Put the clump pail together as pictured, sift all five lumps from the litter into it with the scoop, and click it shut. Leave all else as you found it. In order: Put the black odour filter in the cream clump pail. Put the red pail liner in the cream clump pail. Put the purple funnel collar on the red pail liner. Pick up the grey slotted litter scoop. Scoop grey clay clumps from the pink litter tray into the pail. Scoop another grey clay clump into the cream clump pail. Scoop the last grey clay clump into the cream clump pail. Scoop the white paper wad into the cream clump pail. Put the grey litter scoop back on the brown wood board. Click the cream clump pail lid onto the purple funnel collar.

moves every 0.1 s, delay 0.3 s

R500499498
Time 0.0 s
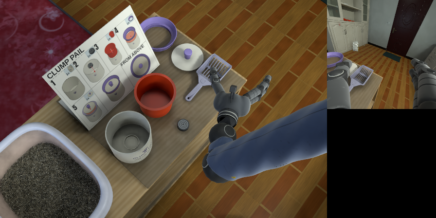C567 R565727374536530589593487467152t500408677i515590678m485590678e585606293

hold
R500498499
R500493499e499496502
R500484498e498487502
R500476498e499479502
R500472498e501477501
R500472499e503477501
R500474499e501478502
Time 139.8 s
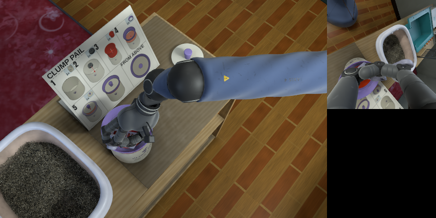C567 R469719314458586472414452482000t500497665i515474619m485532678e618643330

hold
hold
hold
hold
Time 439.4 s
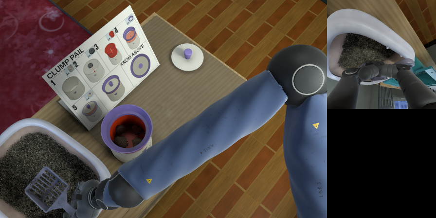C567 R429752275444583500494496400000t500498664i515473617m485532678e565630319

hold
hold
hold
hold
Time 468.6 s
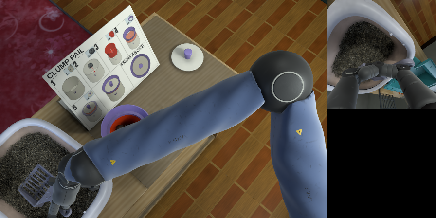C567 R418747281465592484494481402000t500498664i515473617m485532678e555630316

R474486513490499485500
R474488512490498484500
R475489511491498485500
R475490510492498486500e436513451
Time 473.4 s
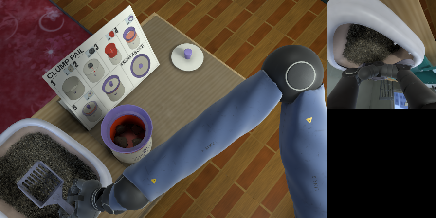C567 R428751277434575508493505400000t500498664i515473617m485532678e566636323

hold
hold
hold
R493499489i500502502
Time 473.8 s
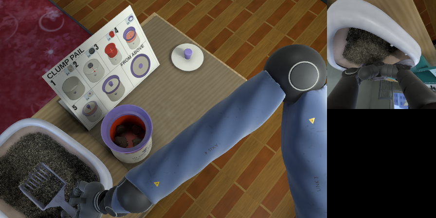C567 R428751277434575508493504400000t500498664i515473617m485532678e566636323

R489499485i500503504
R506499506499500499500i500504505e512504506
R524498529499500498500i500504505e540508517
R509498507498500498500i500502504e511503506
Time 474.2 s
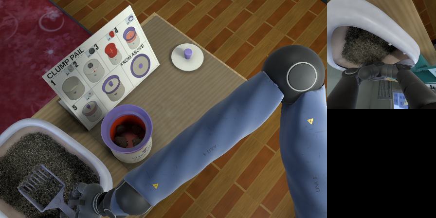C567 R426751273434575507493504400000t500498664i515475618m485532678e562635322

R478499465497500496500i500499501e460494484
R481500472497500494500e471495488
R516500519497500494500e529506512
R530498534496500496500e544509519
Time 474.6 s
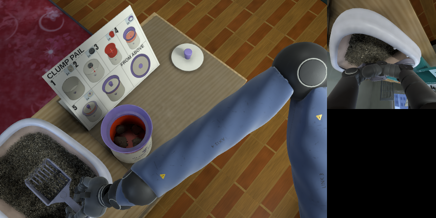C567 R427751274437578505494501400000t500498664i515477623m485532678e562635322

R501498494496500497500e494501499
R473500460498499497500i500498496e455494483
R489501486i500498493e488499497
R524499533500500499500i500497491e543509519
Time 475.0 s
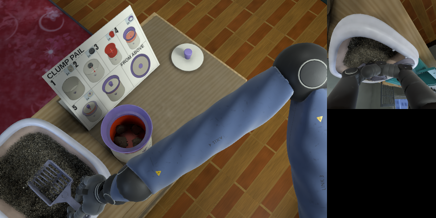C567 R431751278442582500493496400000t500498664i515476622m485532678e567636324

R520497523i500498492e528508513
R483498473i500499496e469498489
R476500468i500500501
R508500512e520505509
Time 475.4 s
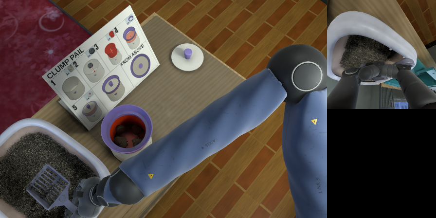C567 R433752279444583499494495400000t500498664i515474615m485532678e570636324

R526498533e543509519
R503497498e499503501
R479499470e465496488
R485500482e482499494
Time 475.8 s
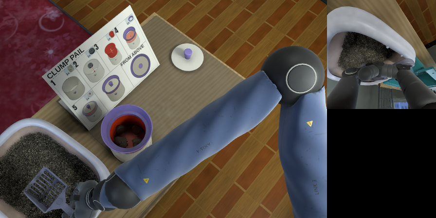C567 R431752278445583500493496400000t500498664i515474616m485532678e565635322

R503499504e510503506
R511498510
hold
hold
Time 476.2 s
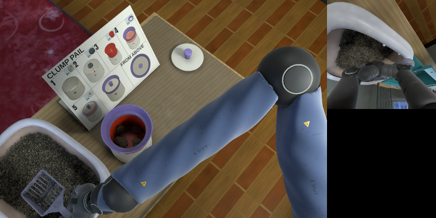C567 R427752273445583500494496400000t500498664i515474616m485532678e562634321

hold
hold
hold
hold
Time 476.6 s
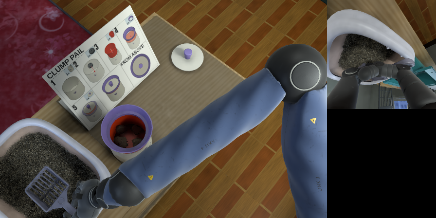C567 R429752275444583500494495400000t500498664i515474616m485532678e565635323

hold
hold
hold
hold
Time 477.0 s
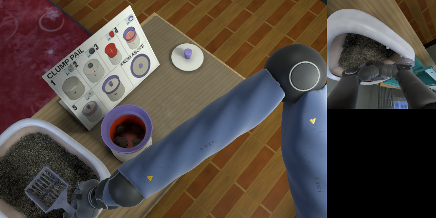C567 R429752275444583500494495400000t500498664i515474616m485532678e565635323

hold
hold
hold
hold
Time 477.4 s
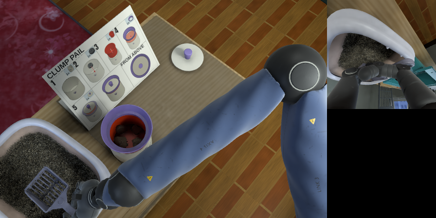C567 R429752275444583500494495400000t500498664i515474616m485532678e565635323

hold
hold
hold
hold
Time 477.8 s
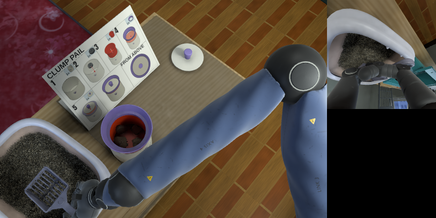C567 R429752275444583500494495400000t500498664i515474616m485532678e565635323

hold
hold
hold
hold
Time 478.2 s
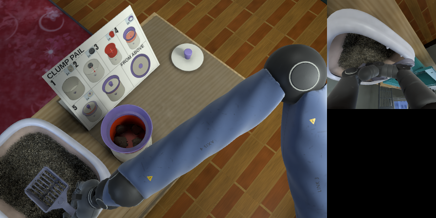C567 R429752275444583500494495400000t500498664i515474616m485532678e565635323

hold
hold
hold
hold
